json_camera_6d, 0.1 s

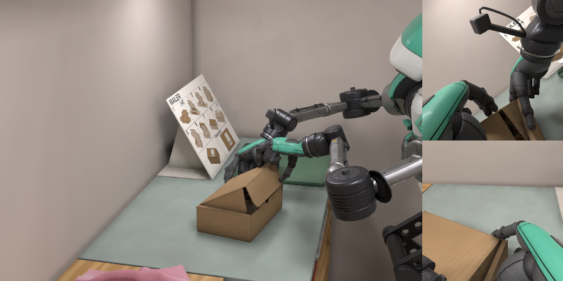R 105 117 1791, -7 92 -39, -95 6 32, 96, tips 9 -18 120, 24 104 125, 7 107 125, -10 40 66, -22 39 60. L 164 78 1717, -46 75 47, 78 60 -19, 55, tips 12 -2 123, 21 -73 125, 7 -72 125, -10 -40 63, -21 -39 57. Base. Camera 736, -1 -95 -31
{"right": {"position": [0.105, 0.117, 1.791], "rotation": [-0.316, -0.395, -0.863, -0.946, 0.065, 0.317], "gripper": 0.096, "thumb": [0.009, -0.018, 0.120], "index": [0.024, 0.104, 0.125], "middle": [0.007, 0.107, 0.125], "ring": [-0.010, 0.040, 0.066], "little": [-0.022, 0.039, 0.060]}, "left": {"position": [0.164, 0.078, 1.717], "rotation": [0.428, -0.281, 0.859, 0.778, 0.598, -0.192], "gripper": 0.055, "thumb": [0.012, -0.002, 0.123], "index": [0.021, -0.073, 0.125], "middle": [0.007, -0.072, 0.125], "ring": [-0.010, -0.040, 0.063], "little": [-0.021, -0.039, 0.057]}, "base": [0.000, 0.000, 0.000]}

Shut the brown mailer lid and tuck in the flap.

{"right": {"position": [0.107, 0.121, 1.791], "rotation": [-0.309, -0.392, -0.866, -0.949, 0.064, 0.310], "gripper": 0.096, "thumb": [0.005, -0.018, 0.119], "index": [0.024, 0.104, 0.124], "middle": [0.007, 0.107, 0.125], "ring": [-0.010, 0.040, 0.066], "little": [-0.021, 0.039, 0.060]}, "left": {"position": [0.163, 0.078, 1.717], "rotation": [0.428, -0.281, 0.859, 0.777, 0.599, -0.191], "gripper": 0.052, "thumb": [0.012, -0.003, 0.124], "index": [0.021, -0.072, 0.125], "middle": [0.006, -0.071, 0.124], "ring": [-0.010, -0.040, 0.063], "little": [-0.021, -0.039, 0.057]}, "base": [0.000, 0.000, 0.000]}
